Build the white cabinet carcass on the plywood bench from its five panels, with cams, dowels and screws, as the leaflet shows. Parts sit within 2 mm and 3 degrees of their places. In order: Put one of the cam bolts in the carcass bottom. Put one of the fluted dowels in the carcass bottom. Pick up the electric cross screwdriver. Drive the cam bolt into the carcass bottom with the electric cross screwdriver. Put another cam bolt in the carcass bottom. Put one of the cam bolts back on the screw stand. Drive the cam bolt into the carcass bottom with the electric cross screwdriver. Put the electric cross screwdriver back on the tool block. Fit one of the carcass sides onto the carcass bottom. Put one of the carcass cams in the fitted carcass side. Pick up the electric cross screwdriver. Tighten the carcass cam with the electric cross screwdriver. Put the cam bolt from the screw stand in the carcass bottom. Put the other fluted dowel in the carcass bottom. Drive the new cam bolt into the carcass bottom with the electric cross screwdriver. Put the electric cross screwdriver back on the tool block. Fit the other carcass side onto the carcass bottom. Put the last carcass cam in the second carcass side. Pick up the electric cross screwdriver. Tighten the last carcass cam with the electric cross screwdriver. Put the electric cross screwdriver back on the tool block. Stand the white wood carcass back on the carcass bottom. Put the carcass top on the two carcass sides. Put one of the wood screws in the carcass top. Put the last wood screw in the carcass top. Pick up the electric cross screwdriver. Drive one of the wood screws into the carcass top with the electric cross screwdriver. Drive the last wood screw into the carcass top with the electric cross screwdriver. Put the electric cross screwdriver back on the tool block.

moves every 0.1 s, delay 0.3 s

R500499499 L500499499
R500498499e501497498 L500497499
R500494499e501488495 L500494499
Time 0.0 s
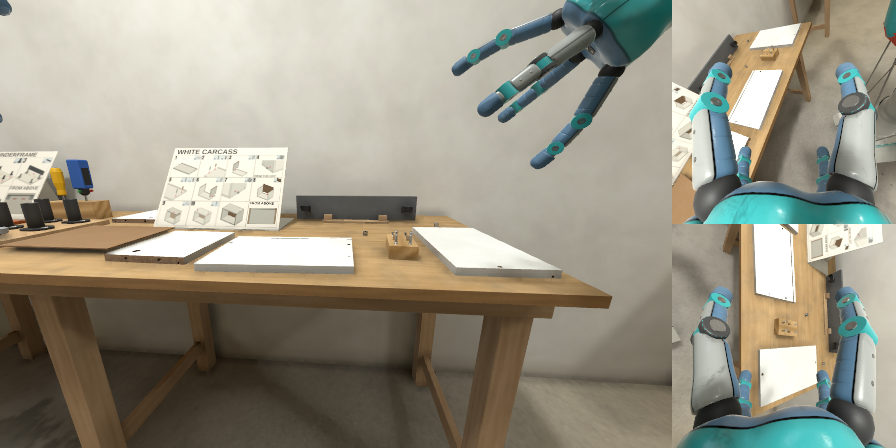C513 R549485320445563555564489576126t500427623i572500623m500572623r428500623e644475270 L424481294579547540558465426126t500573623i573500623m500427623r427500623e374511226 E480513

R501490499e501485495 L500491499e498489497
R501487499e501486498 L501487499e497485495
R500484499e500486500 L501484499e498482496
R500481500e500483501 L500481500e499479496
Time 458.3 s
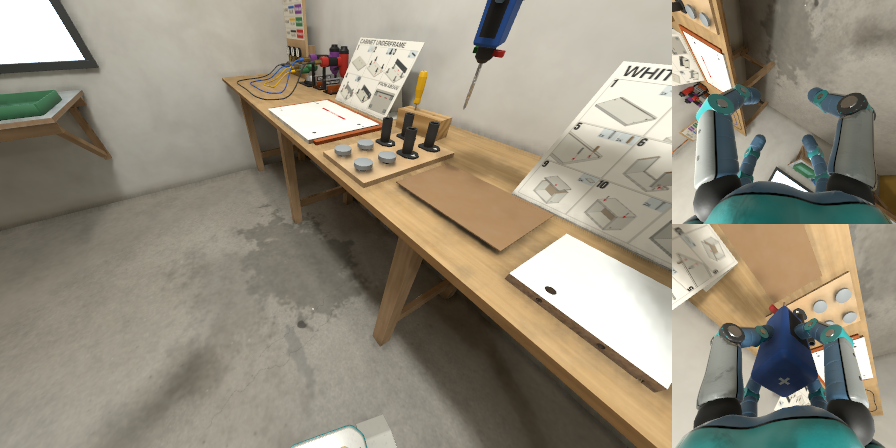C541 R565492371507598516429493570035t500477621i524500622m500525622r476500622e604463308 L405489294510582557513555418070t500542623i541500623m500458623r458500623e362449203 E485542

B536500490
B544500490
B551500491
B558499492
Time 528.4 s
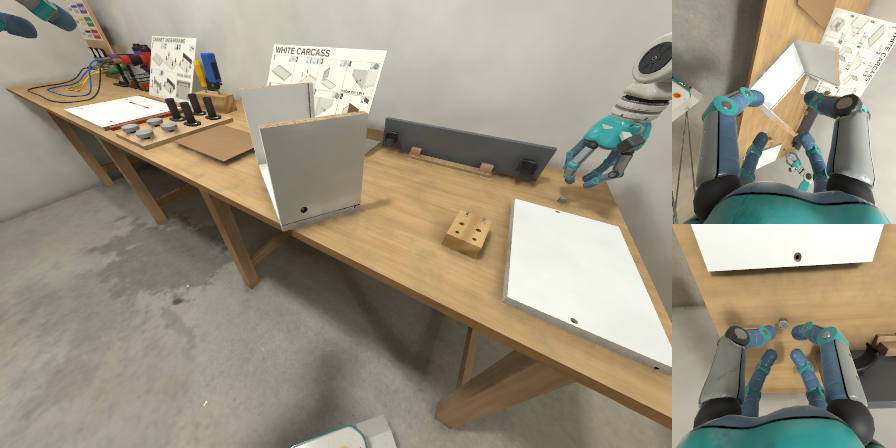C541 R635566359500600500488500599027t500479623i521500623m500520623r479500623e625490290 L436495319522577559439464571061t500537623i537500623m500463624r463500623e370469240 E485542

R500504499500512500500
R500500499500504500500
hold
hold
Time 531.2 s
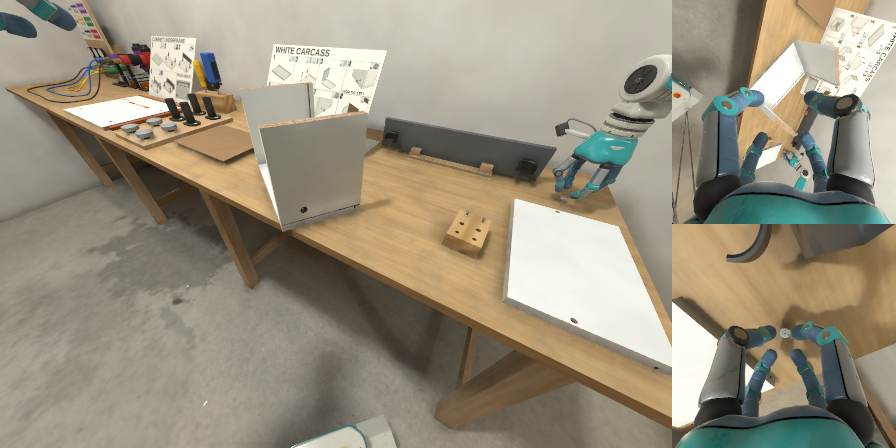C541 R635572358501600500591499459027t500479623i521500623m500520623r479500623e623494291 L436495319522577559439464571061t500537623i537500623m500463624r463500623e371469240 E485542

R500499500501514500500
R501498499501505500500
R501498499500501500500
hold
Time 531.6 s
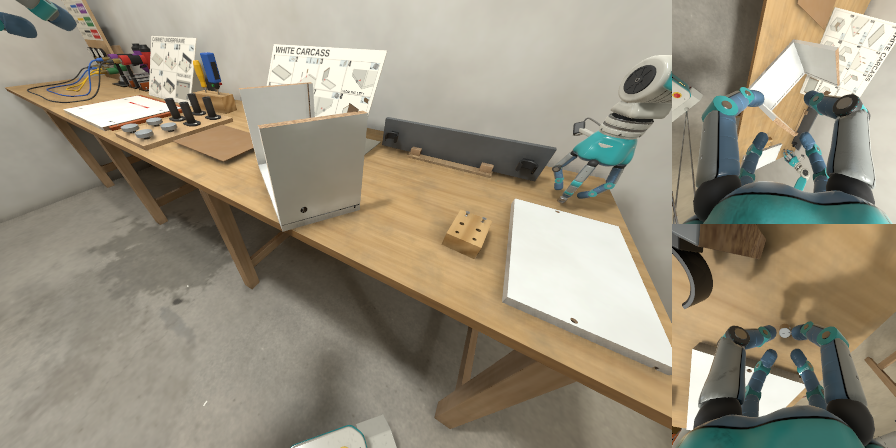C541 R634572358500600499561500421027t500479623i521500623m500520623r479500623e623494291 L436495319522577559439464571061t500537623i537500623m500463624r463500623e371469240 E485542

hold
hold
hold
hold
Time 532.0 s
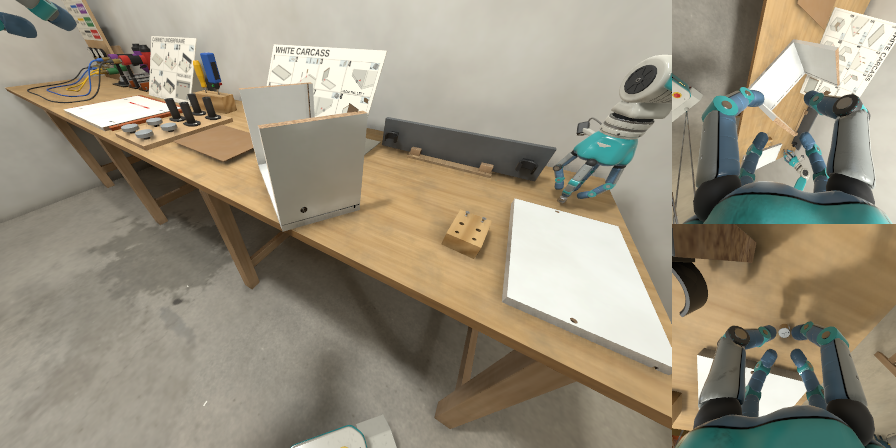C541 R634572358500600500557500418027t500479623i521500623m500520623r479500623e623494291 L436495319522577559439464571061t500537623i537500623m500463624r463500623e371469240 E485542

hold
R499499500
hold
R500499499
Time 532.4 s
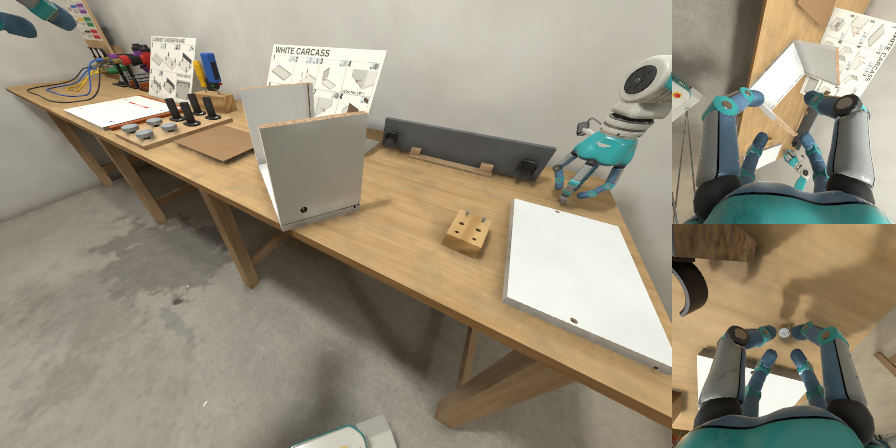C541 R635572358500600500557500418027t500479623i521500623m500520623r479500623e623494291 L436495319522577559439464571061t500537623i537500623m500463624r463500623e370469240 E485542

hold
R501501500
R502504501
R502508502
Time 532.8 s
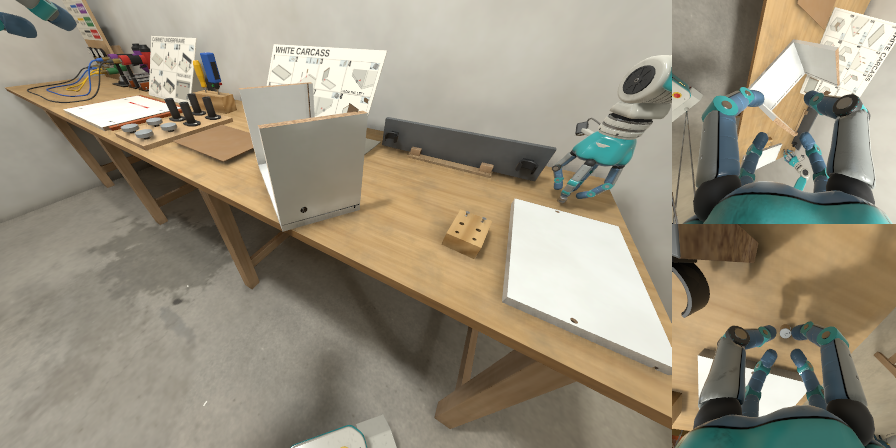C541 R634572358500600500558500418027t500479623i521500623m500520623r479500623e623495291 L436495319522577559439464571061t500537623i537500623m500463624r463500623e371469240 E485542

R501511501
R500510499
R500508499
R500504499
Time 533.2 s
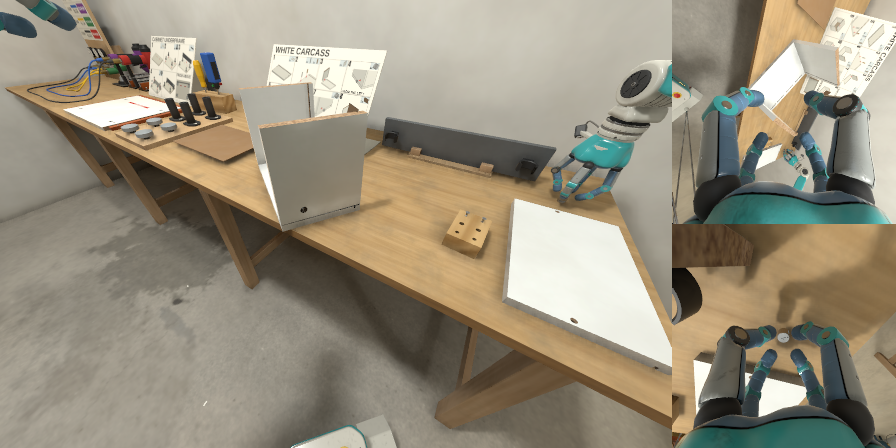C541 R635575359500600500558500418027t500479623i521500623m500520623r479500623e620496292 L436495319522577559439464571061t500537623i537500623m500463624r463500623e371469240 E485542

hold
R500500499
hold
Rm500501500
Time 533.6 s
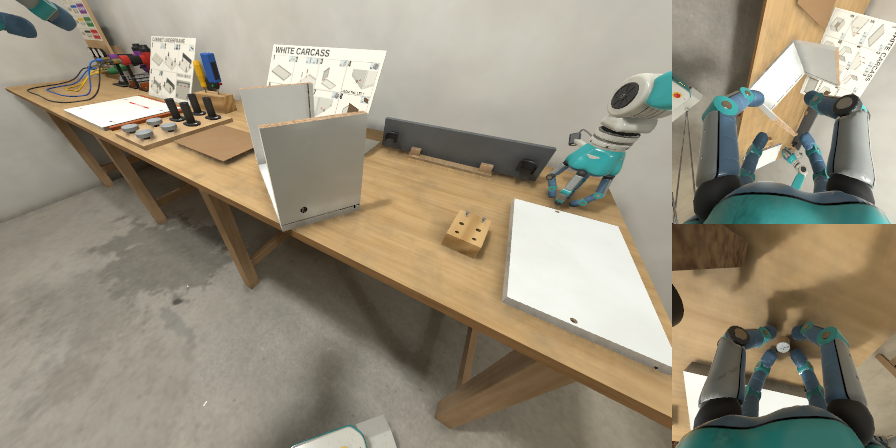C541 R635579359500600500558500418027t500480623i521500623m500520623r479500623e617498294 L436495319522577559439464571061t500537623i537500623m500463624r463500623e371469240 E485542

R501498500
R501495500t500499500
R500493500
hold
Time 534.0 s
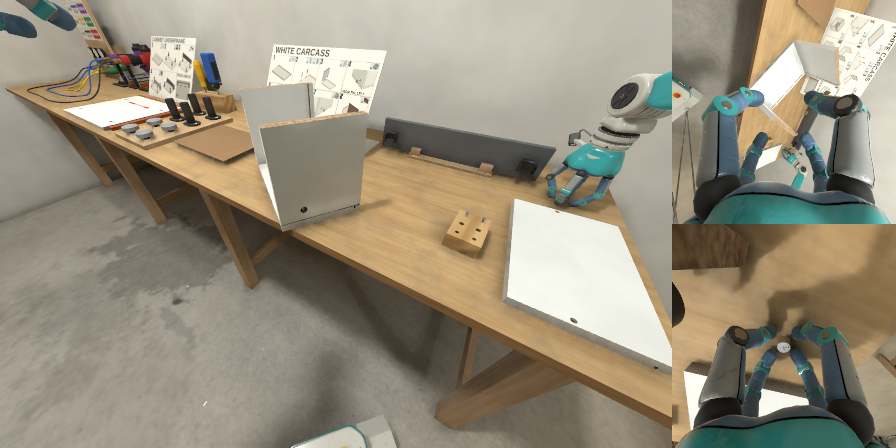C541 R635579359500600500557500418027t500480623i521500623m500520623r479500623e617498294 L436495319522577559439464571061t500537623i537500623m500463624r463500623e371469240 E485542

hold
hold
Rt500505500i496500500m500496500r504500500
Ri495500500m500495500
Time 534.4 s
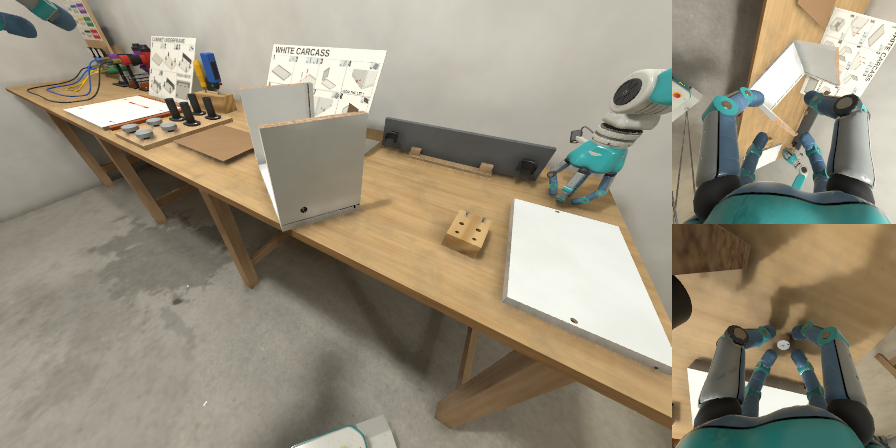C541 R635577359500600500558500418029t500479623i521500623m500521623r479500623e618498294 L436495319522577559439464571061t500537623i537500623m500463624r463500623e371469240 E485542

Rt500505500i495500500m500495500r505500500
Rt500505500i495500500m500495500r505500500
Rt500505500i495500500m500495500r505500500
Rt500505500i495500500m500495500r505500500
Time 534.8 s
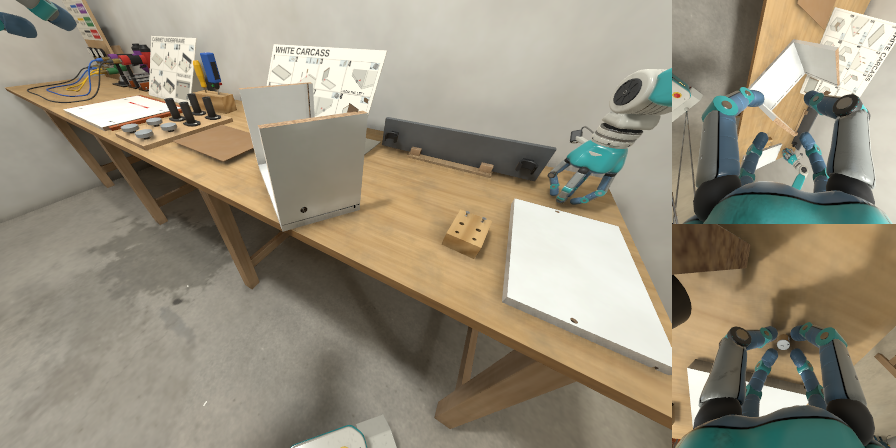C541 R635577359500600500557500418023t500482623i518500623m500519623r482500623e618498294 L436495319522577559439464571061t500537623i537500623m500463624r463500623e371469240 E485542

Rt500505500i494500500m500494500r505500500
Ri494500500m500496500r505500500
Rt500503498i494500497m500494497r505500497
Rt500506496i490500494m500490494r509500495
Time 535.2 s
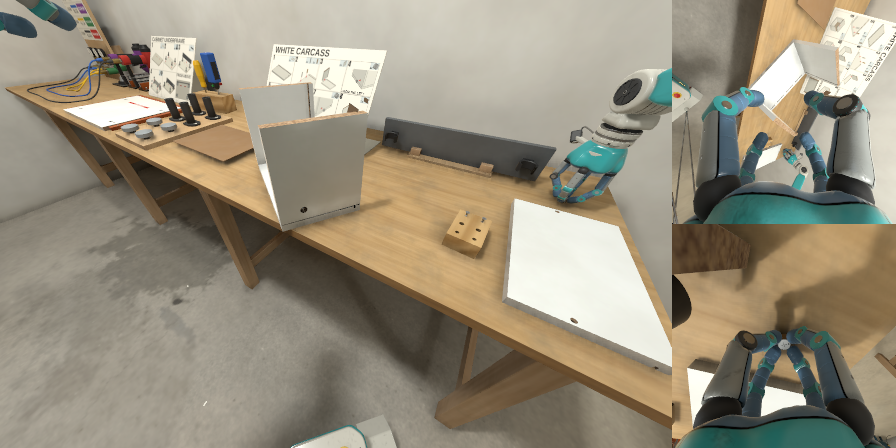C541 R635577359500600500557500418013t500488623i513500624m500514624r487500623e618498294 L436495319522577559439464571061t500537623i537500623m500463624r463500623e371469240 E485542

hold
Ri492500495m500491495
hold
hold
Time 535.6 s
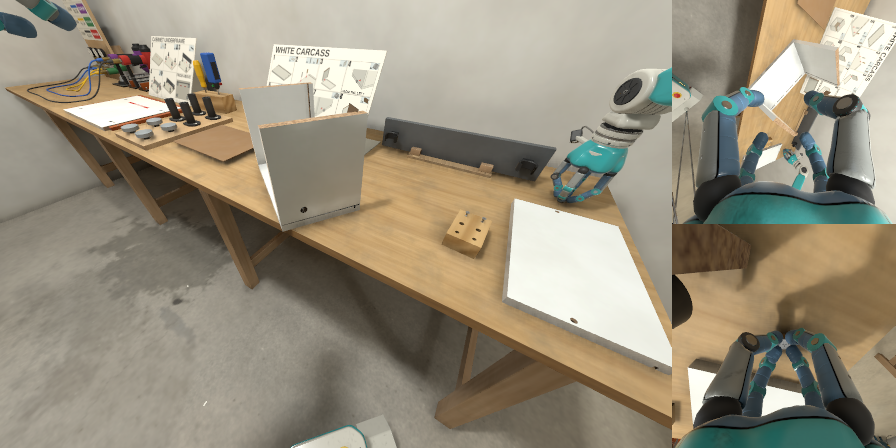C541 R635577359500600500558500418010t500489623i511500624m500512624r488500623e618498294 L436495319522577559439464571061t500537623i537500623m500463624r463500623e371469240 E485542

R500496499
R500493499
R500490499
R501488499
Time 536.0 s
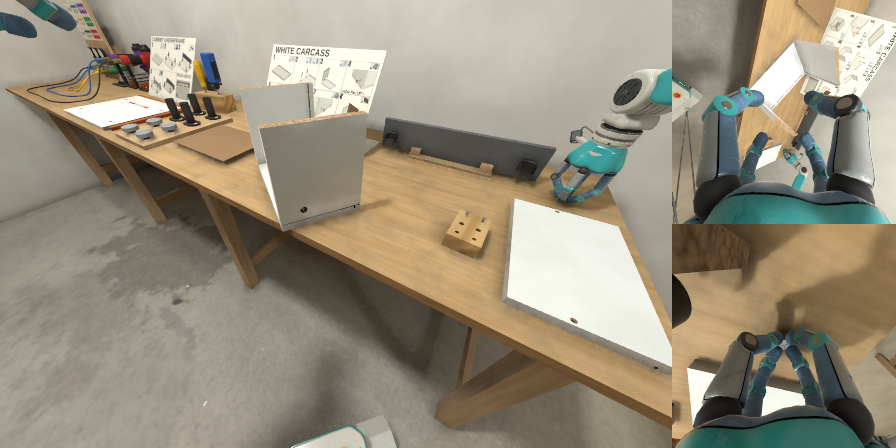C541 R635577359500600500557500418009t500489623i511500623m500512623r488500623e618498294 L436495319522577559439464571061t500537623i537500623m500463624r463500623e371469240 E485542

R500483500
R500479500e510486496
R500478499e511484496
R500480499
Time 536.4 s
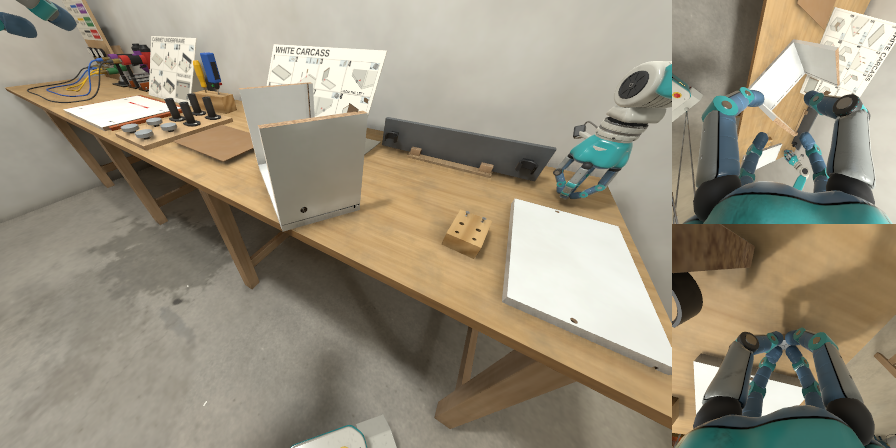C541 R635574359500600500558500418009t500489623i511500623m500512623r488500623e620496292 L436495319522577559439464571061t500537623i537500623m500463624r463500623e371469240 E485542

R500488499
hold
hold
hold
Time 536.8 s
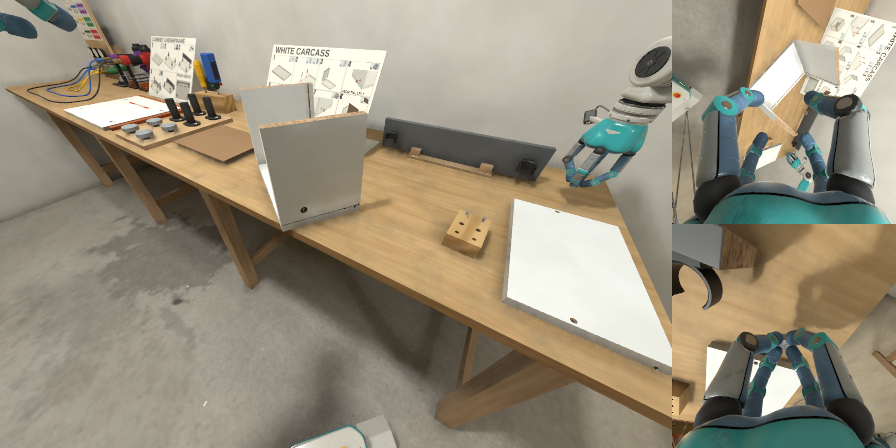C541 R635566359500600500557500418009t500489623i511500623m500512623r488500623e625490291 L436495319522577559439464571061t500537623i537500623m500463624r463500623e370469240 E485542

hold
R500496500
R500494500
R500492500
R500493499
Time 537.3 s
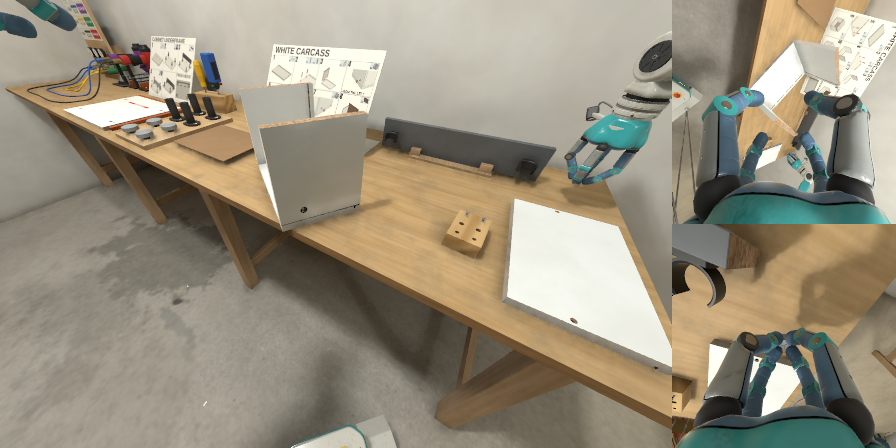C541 R635565359500600500557500418009t500489623i511500623m500512623r488500623e625489290 L436495319522577559439464571061t500537623i537500623m500463624r463500623e371469240 E485542

hold
hold
hold
L508502502499504502500
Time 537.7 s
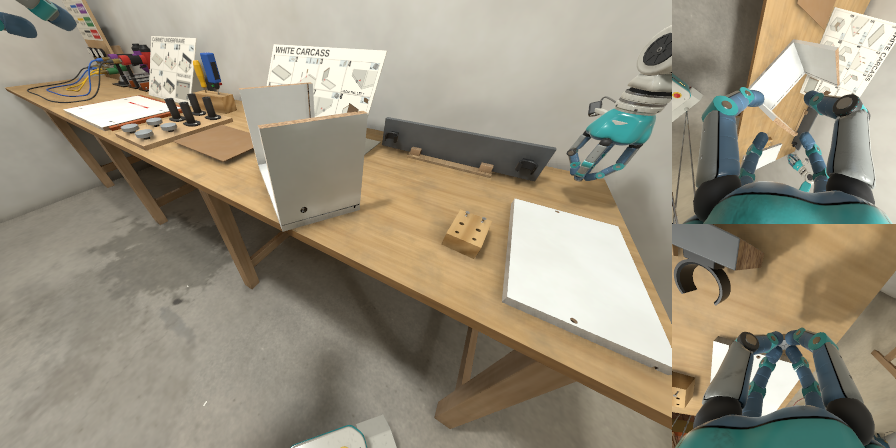C541 R635562359500600500558500418009t500489623i511500623m500512623r488500623e626488290 L436495319522577559439464571061t500537623i537500623m500463624r463500623e371469240 E485542

R500498499 L517505506498508504500
L528509511497514505500
L537513514496519507500
L542515516496522508500
L544515517496524508500
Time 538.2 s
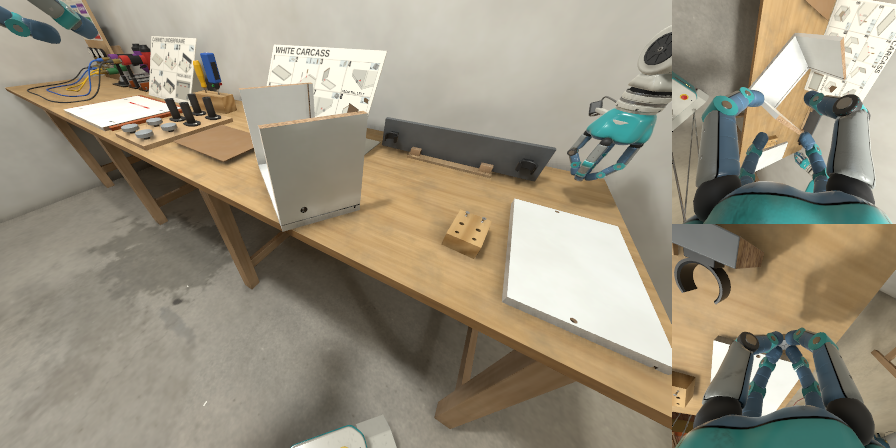C541 R635562359500600500557500418009t500489623i511500623m500512623r488500623e626488290 L441497321524580555447463576061t500537623i537500623m500463624r463500623e373469244 E485542

L545515517496524506500
L545515517497524505500
L545515517498524505500
L543516516498524504500
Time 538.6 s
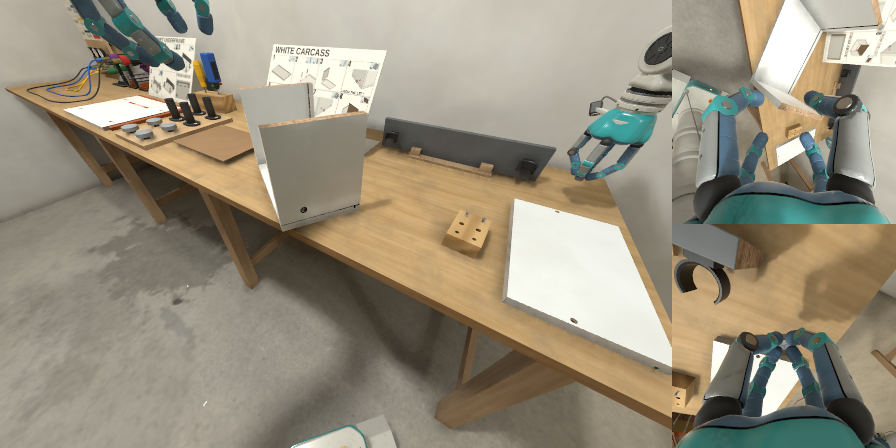C541 R635562359500600500557500418009t500489623i511500623m500512623r488500623e626488290 L459504328532586540480465591061t500537623i537500623m500463624r463500623e386471258 E485542

L539519515498521503500
L533521513499516502500
L523520508500509500500
L513516504500504500500
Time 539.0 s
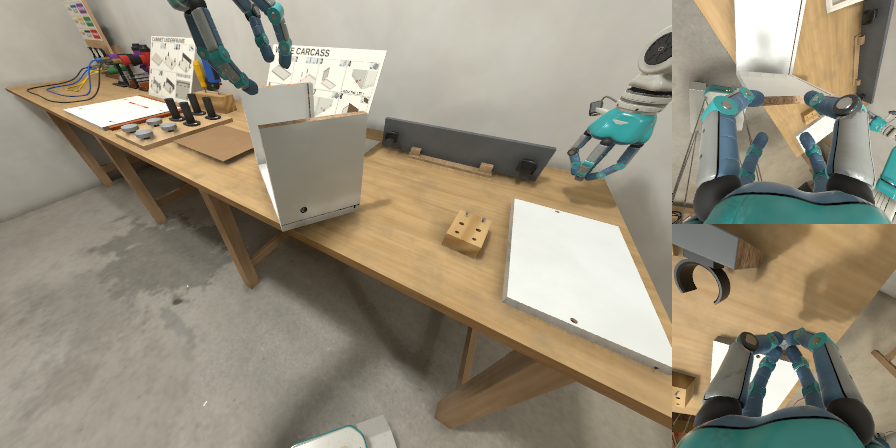C541 R635562359500600500557500418009t500489623i511500623m500512623r488500623e626488290 L478512335538590523516469594061t500537623i537500623m500463624r463500623e405473271 E485542

L505508501
hold
Rt500505497r509500495
hold
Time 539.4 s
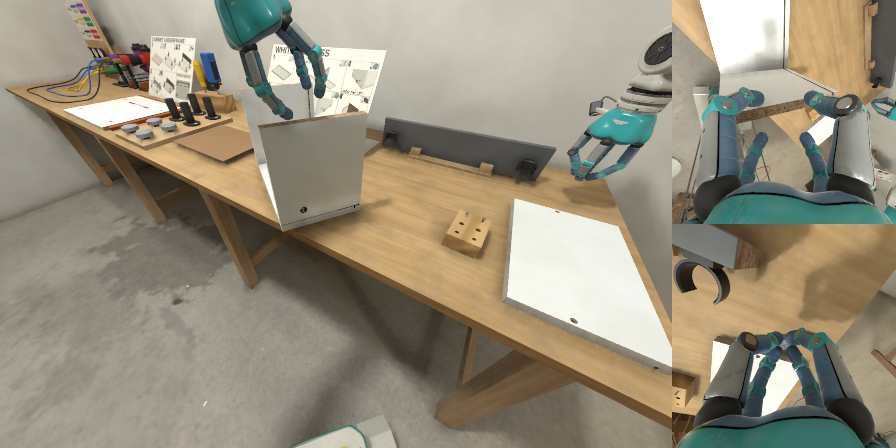C541 R635562359500600500557500418009t500489623i511500623m500512623r488500623e626488290 L487521339539590517528471591061t500537623i537500623m500463624r463500623e419477275 E485542

L501499500t500496500i495500500m500505500r505500500
L504503500501500500500t500495500
L507508500t500495499i493500498m500508498r507500498
L510513501501501500500t500483494i476500491m500525491r524500491
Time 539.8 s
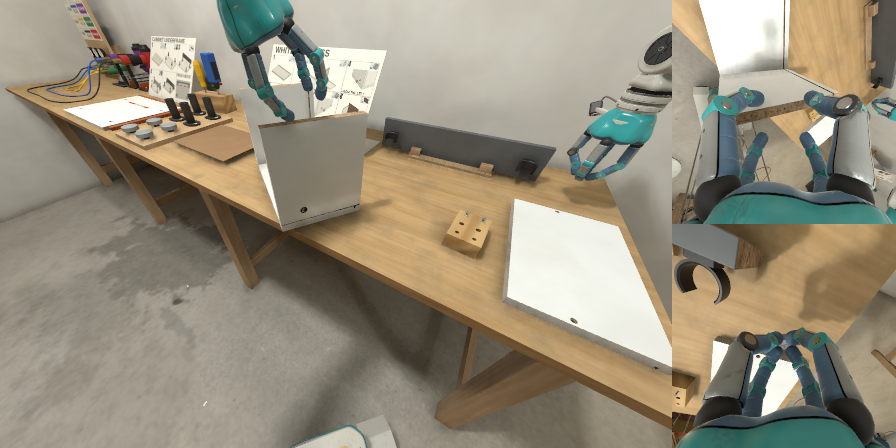C541 R635562359500600500557500418009t500489623i511500623m500512623r488500623e626488290 L487521339539590517528470591060t500537623i537500623m500463624r463500623e419477275 E485542

L513518502t500499500i499500500m500501500r501500500
L513520503i505500502r495500502
L510520503
L509519503501500500500
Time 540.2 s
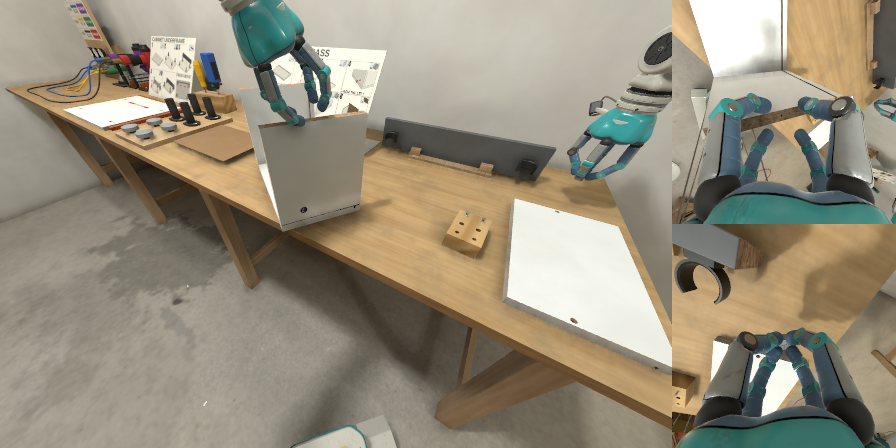C541 R635562359500600500557500418009t500489623i511500623m500512623r488500623e626488290 L491526340539590518529469591033t500525621i522500620m500478620r478500620e422479275 E485542

L509519502
L507515502
L505509501m500499500
L502503500
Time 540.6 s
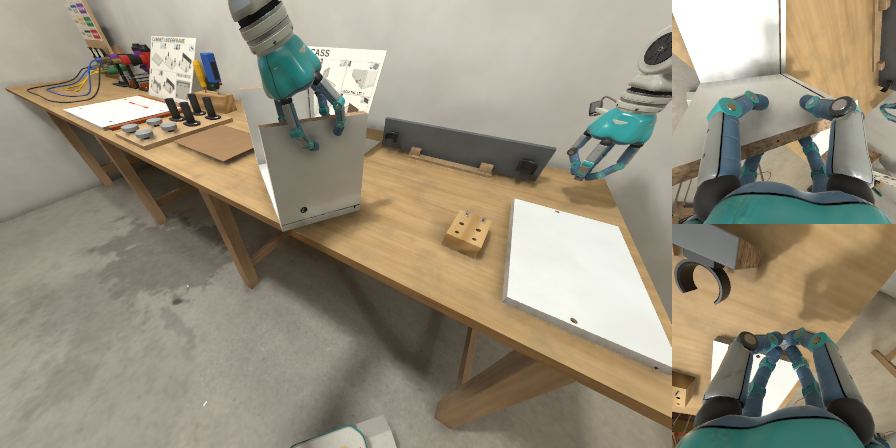C541 R635562359500600500558500418009t500489623i511500623m500512623r488500623e626488290 L496535342539590518529469591048t500531623i531500623m500469623r469500623e428483275 E485542

L500500500
hold
hold
Lt500496500i496500500m500504500r504500500
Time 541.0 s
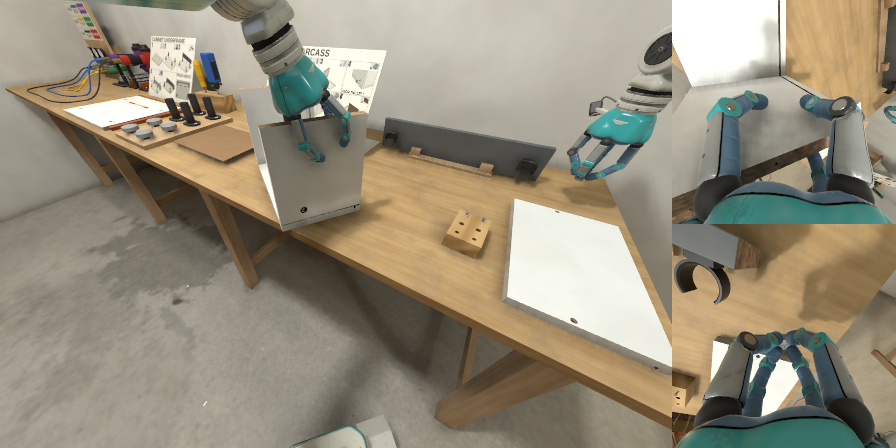C541 R635562359500600500557500418009t500489623i511500623m500512623r488500623e626488290 L497539342539590518529469591050t500532623i532500623m500469623r468500623e431486275 E485542

Lt500495500i495500500m500505500r505500500
Lt500495500i495500500m500505500r505500500
Lt500495500i495500500m500505500r505500500
Lt500495500i495500500m500505500r505500500
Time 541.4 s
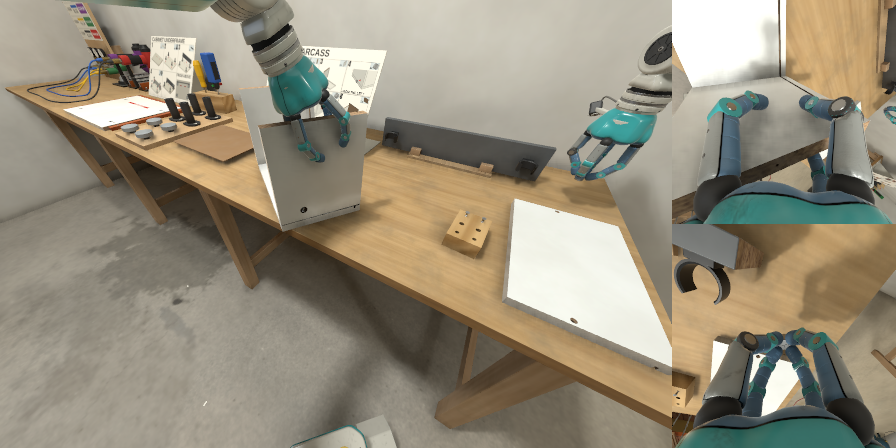C541 R635562359500600500557500418009t500489623i511500623m500512623r488500623e626488290 L497539342539590518529469591046t500530623i530500623m500470623r470500623e432486275 E485542

Lt500495500i495500500m500505500r505500500
Lt500495500i495500500m500505500r505500500
Lt500495500i495500500m500505500r505500500
Lt500495500i495500500m500505500r505500500
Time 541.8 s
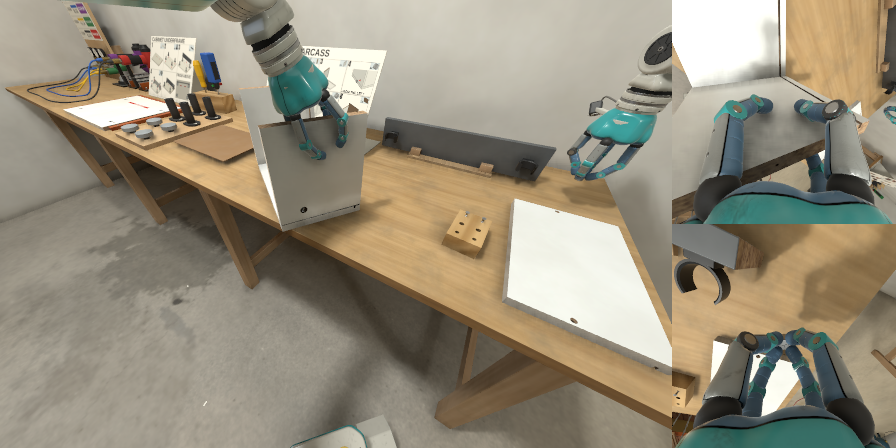C541 R635562359500600500557500418009t500489623i511500623m500512623r488500623e626488290 L497539342539590518529469591034t500523623i524500623m500476623r476500623e432486275 E485542

Rt500504498m500491495 Lt500495500i495500500m500505500r506500500
Lt500501500i494500500m500501500r501500500
Lt500491496i487500494m500513494r513500494
Lt500475483i466500475m500534475r535500474
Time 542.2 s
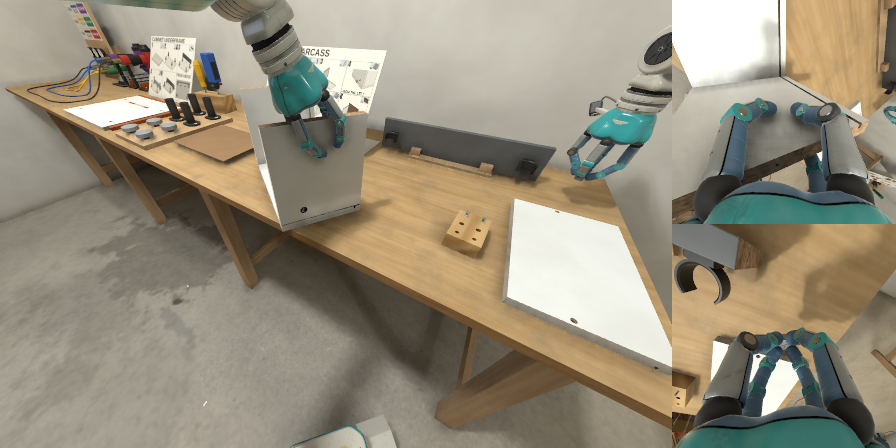C541 R635562359500600500557500418009t500489623i511500623m500512623r488500623e626488290 L497539343539590518529469591025t500519624i519500624m500480624r480500624e432486275 E485542

Lt500464469i456500452m500545453r546500452
Lt500463466i455500446m500545447r546500446
hold
Lt500465468
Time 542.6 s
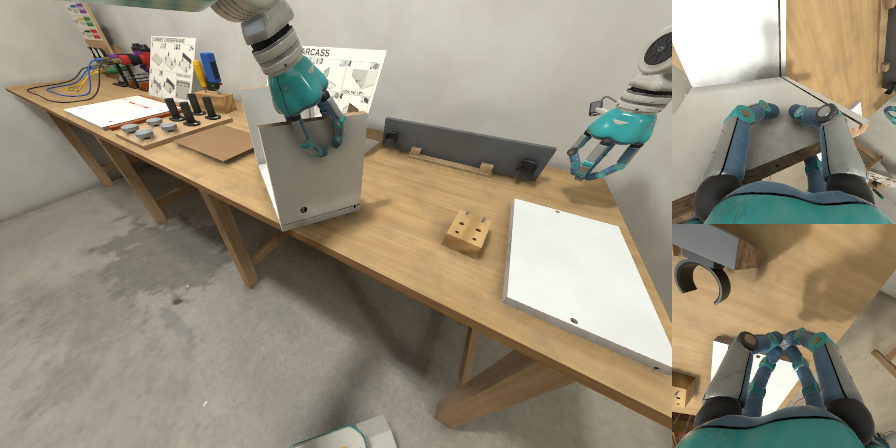C541 R635562359500600500557500418010t500489623i511500623m500512623r488500623e626488290 L497539342539590518529469591019t500516622i516500623m500483622r483500623e432486275 E485542

hold
Lm500545447
L500498499
L500502499
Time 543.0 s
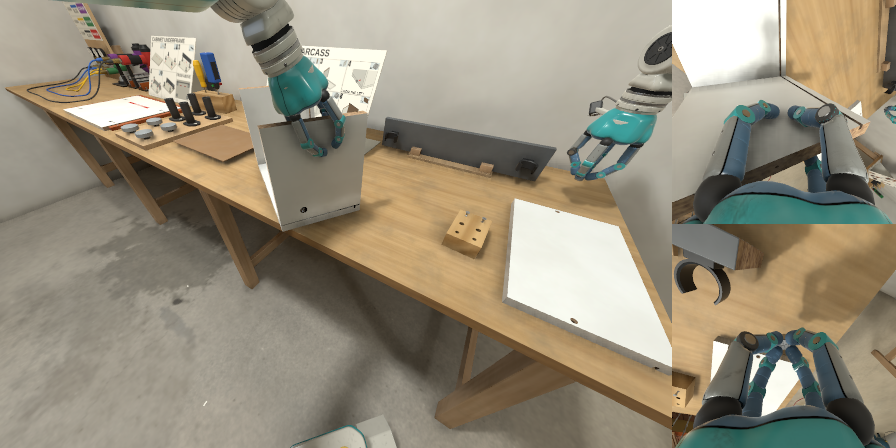C541 R635562359500600500557500418010t500489623i511500623m500512623r488500623e626488290 L497539342540590518529469591018t500515622i516500623m500483622r483500623e432486275 E485542

L500506499
hold
hold
hold
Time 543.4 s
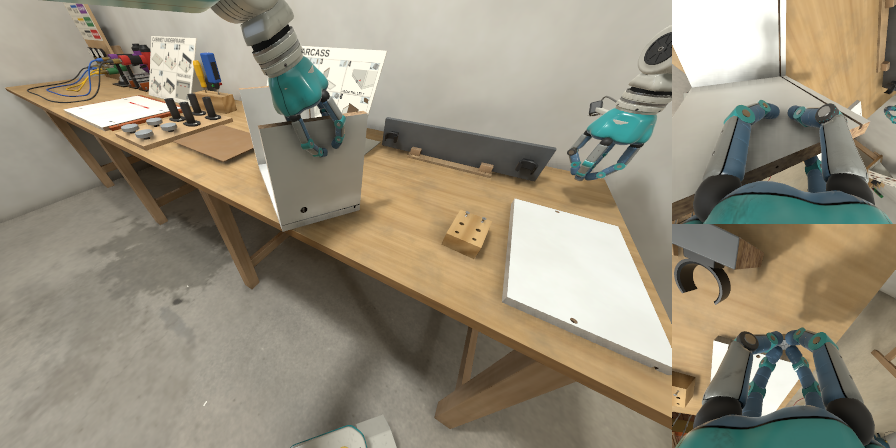C541 R635562359500600500557500418010t500489623i511500623m500512623r488500623e626488290 L497539343540590518529469591018t500515622i516500623m500483622r483500623e432486275 E485542

R500492499499498499500
R499484496499495498500
R496478489496486495500
R493478481493476491500
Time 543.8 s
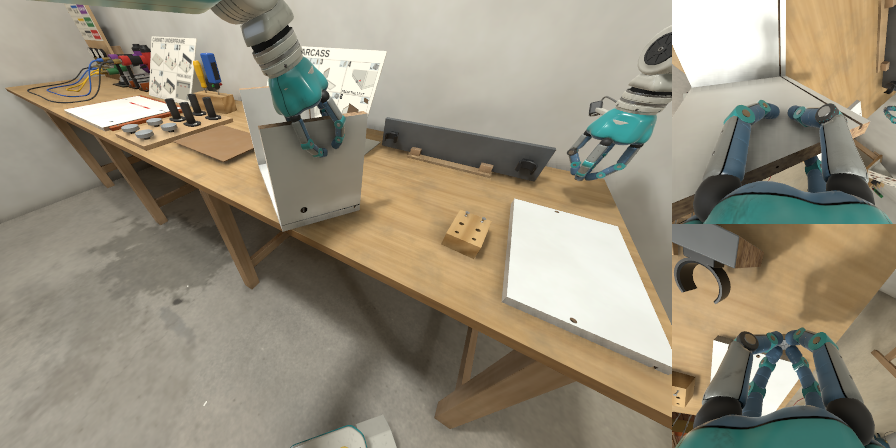C541 R635562359500600500558500418010t500489623i511500623m500512623r488500623e626488290 L497539343540590518529469591018t500515622i516500622m500483622r483500623e432486276 E485542

R491481478491468488500
R489486475489463486500
R488491478488461486500
R488494482488461487500
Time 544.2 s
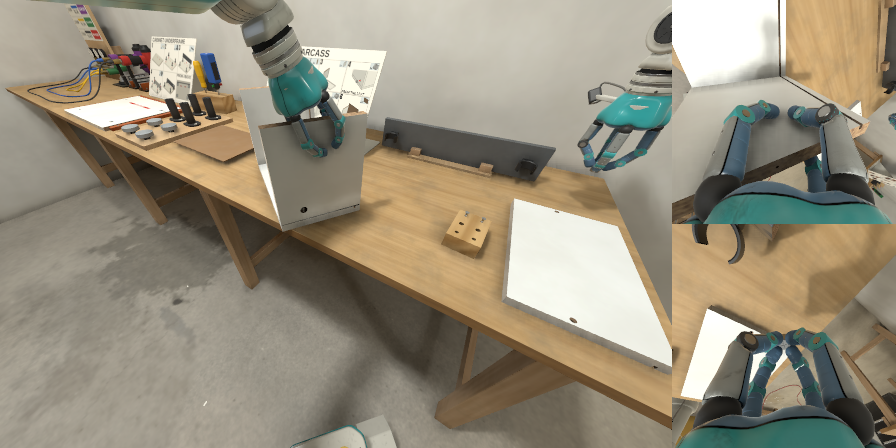C541 R633553353511599494577488437010t500489623i511500623m500512623r488500623e631482287 L497539343540590518529469591018t500515622i516500622m500483622r483500623e432486276 E485542

R486495485487461487500
R484496487487462487500
R483498491487462487500e497497504
R481498493486462487500e494498508
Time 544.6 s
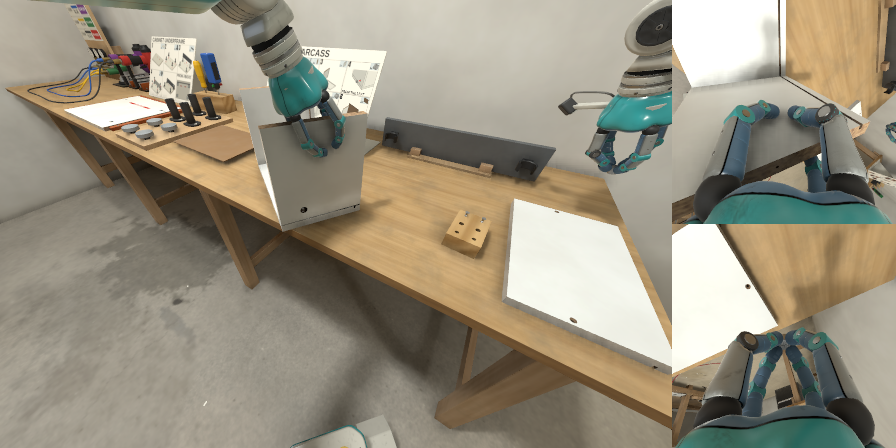C541 R629550344537593492593463493010t500489623i511500623m500512623r488500623e634477284 L497539343540590518529469591018t500515622i516500622m500483622r483500623e432486276 E485542

R478498496486463487500
R476499498486462486500
R473500499487462486500 Lt500466469r545500445
R469501500487462485500
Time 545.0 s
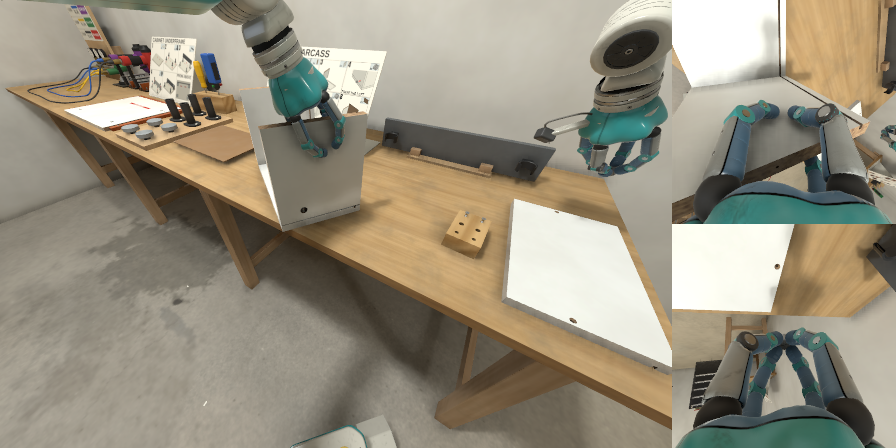C541 R621549340557582502570450551010t500489623i511500623m500512623r488500623e633476286 L497539343540590518529469591018t500515622i516500622m500483622r483500623e432486276 E485542

R466501502488463484500
R463502502488463484500
R459502502489463483500e480508517
R455503502489463482500e477507519
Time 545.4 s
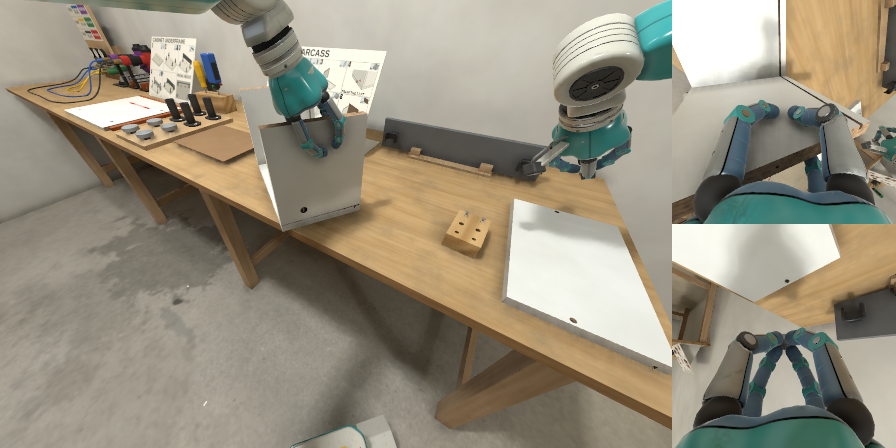C541 R609549340567570524517454587010t500489623i511500623m500512623r488500623e628479290 L497539343540590518529469591018t500515621i516500622m500483622r483500623e432486276 E485542

R452505502491463481500e473511519 L500506499
R449506501493463480500e470512519
R446506499494464480500e466511519
R445505497496466480500e464510518
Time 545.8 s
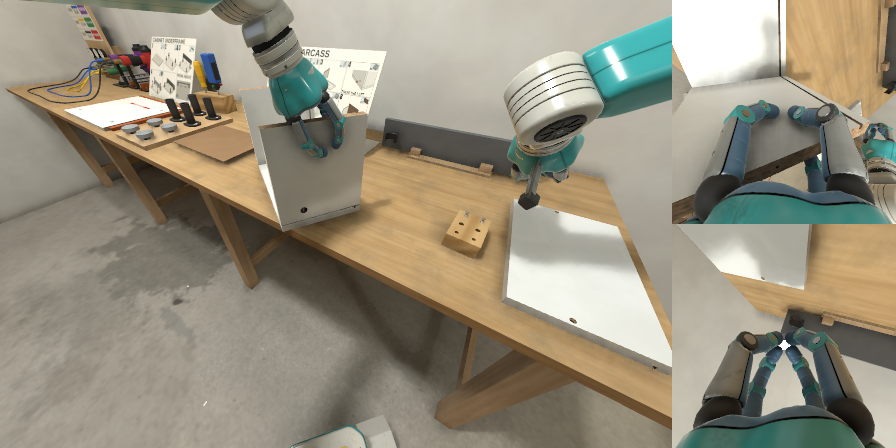C541 R591550342563559551457472586010t500489623i511500623m500512623r488500623e620482297 L497539343540590518529469591018t500515621i516500622m500483622r483500622e432486276 E485542

R444506495498468481500e461510517
R444506493499470481500e459510515
R444506490501471481500e456510512 Lt500466470i456499445r545499445
R446506488503472483500e456509509
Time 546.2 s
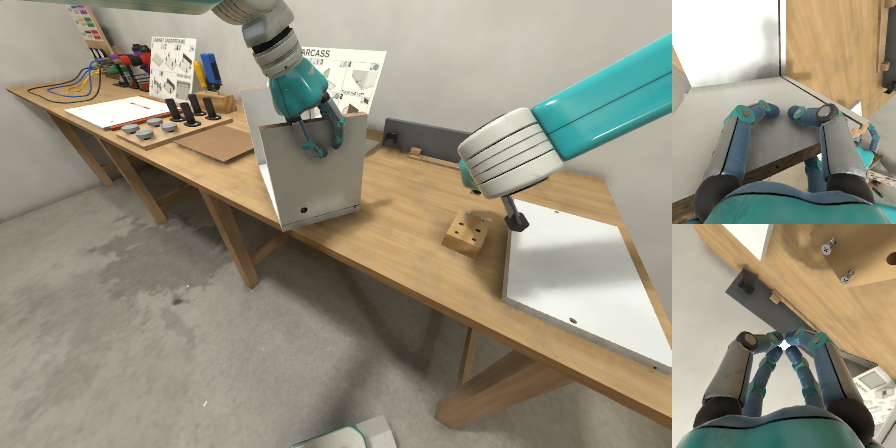C541 R566552341545546577414498551010t500489623i511500623m500512623r488500623e605487305 L497539343540590518529469591018t500515621i516500622m500483622r483500622e432486276 E485542

R446505485505473483500e455510506
R446505483506474483500e453508504
R447505481508475484500e451509500
R448506479510476485500e451511496
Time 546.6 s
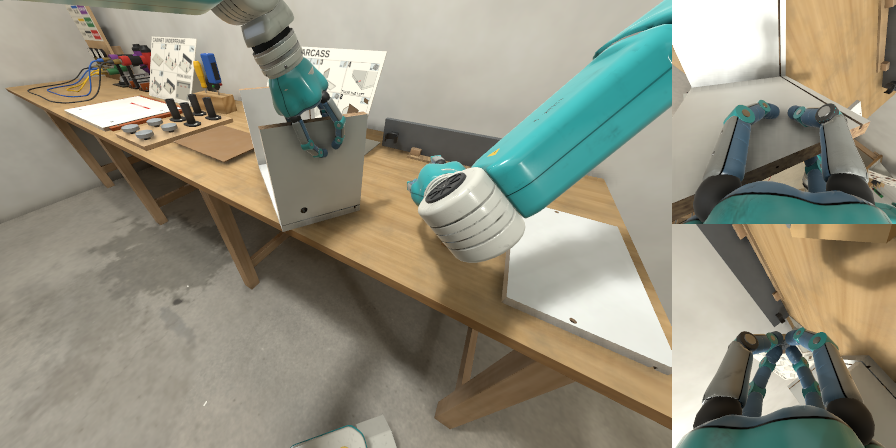C541 R542555337519534592403523511010t500489623i511500623m500512623r488500623e586491311 L497539343540590518529469591019t500515622i516500622m500483622r483500622e432486276 E485542

R450507477511477485500e456515491
R451510475513478486500e470524486
R454513474515479487500e480533481
R458516476515481488500e486535479
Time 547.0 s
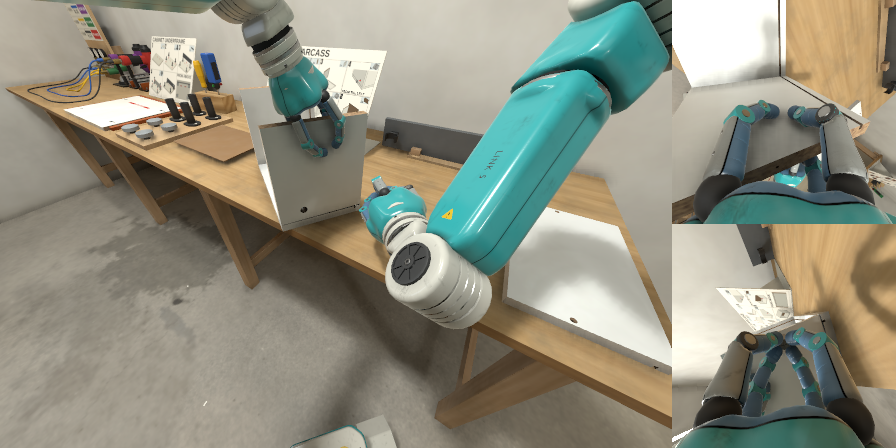C541 R518557328490520597414547481010t500489623i511500623m500512623r488500623e565495311 L497539343540590518529469591019t500515622i516500622m500483622r483500622e432486276 E485542

R466519486512486491500e494531480
R476520497508491495500e500526483
R487516504504495498500e504518488
R494512506e505511493
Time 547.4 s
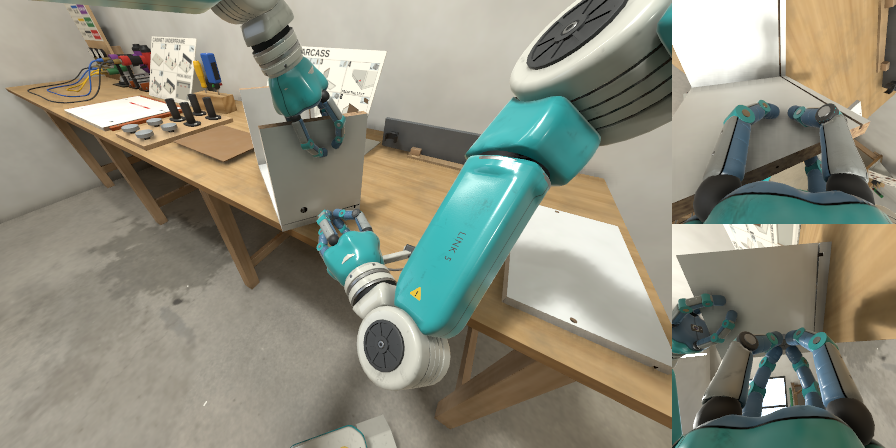C541 R498563317464503593432567471010t500489623i511500623m500512623r488500623e555508303 L497539343540590518529469591019t500515622i516500622m500483622r483500622e432486276 E485542

R499506505
R500501502499500500500
R501499501
hold
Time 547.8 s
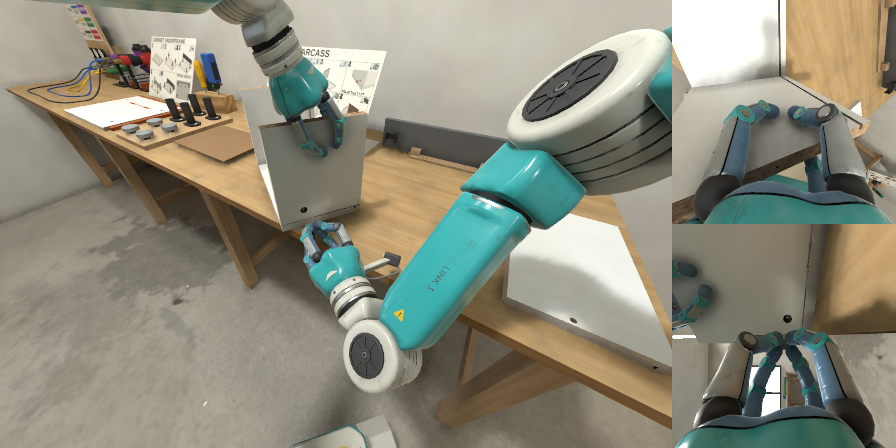C541 R492570319458499591436571471010t500489623i511500623m500512623r488500623e555516297 L497539343540590518529469591019t500515622i516500622m500483622r483500622e432486276 E485542

hold
hold
R500499500
Lt500466471i456499445m499545447r545499445
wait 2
R497500505
